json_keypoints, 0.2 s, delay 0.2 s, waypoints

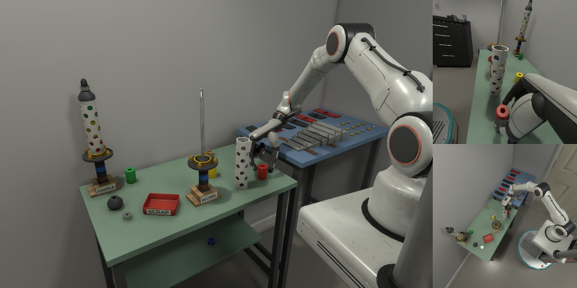R 616 9 776, -39 13 -91, 32 95 -1, 24, tips 22 35 177, 22 99 178, 9 61 106, -14 57 94, -30 56 85. Base. Camera -230 553 1330, 84 -34 -42, -38 -93 0
{"arm": {"points": [663.0, -6.2, 885.5, 608.7, -11.9, 776.4, 622.6, 29.7, 776.1], "thumb": [21.7, 34.8, 176.6], "index": [22.1, 98.7, 177.8], "middle": [9.0, 61.4, 105.8], "ring": [-13.9, 57.2, 93.8], "little": [-30.5, 55.7, 84.6]}, "base": [0.0, 0.0, 0.000]}

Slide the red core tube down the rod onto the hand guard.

{"arm": {"points": [663.0, -5.8, 883.5, 610.3, -7.6, 774.3, 620.9, 25.4, 774.2], "thumb": [21.1, 41.5, 176.6], "index": [21.5, 91.2, 178.0], "middle": [8.8, 61.7, 105.3], "ring": [-14.4, 57.5, 93.1], "little": [-30.0, 56.4, 84.0]}, "base": [0.0, -0.5, 0.000]}
